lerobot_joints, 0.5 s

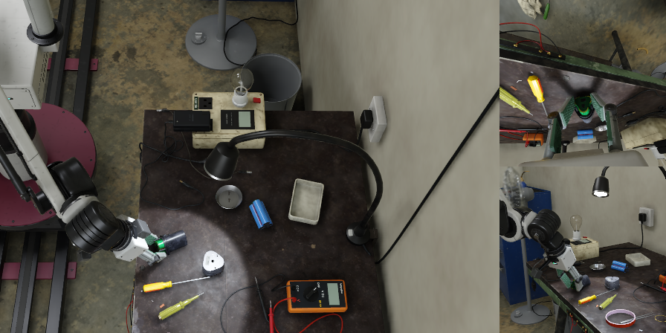R joints -35 49 147 26 85 98, 523 485 26, -18 41 -89, -90 -43 -1, 32. Torso joints 274. Base. Camera 1056 590 1345, -49 8 -87, 4 100 7
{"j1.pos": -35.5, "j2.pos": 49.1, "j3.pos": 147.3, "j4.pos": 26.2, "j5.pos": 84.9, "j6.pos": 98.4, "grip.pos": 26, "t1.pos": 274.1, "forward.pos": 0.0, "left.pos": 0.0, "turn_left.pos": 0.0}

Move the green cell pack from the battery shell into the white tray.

{"j1.pos": -41.8, "j2.pos": 44.4, "j3.pos": 143.3, "j4.pos": 7.9, "j5.pos": 80.4, "j6.pos": 90.7, "grip.pos": 17, "t1.pos": 274.1, "forward.pos": 0.0, "left.pos": 0.0, "turn_left.pos": 0.0}
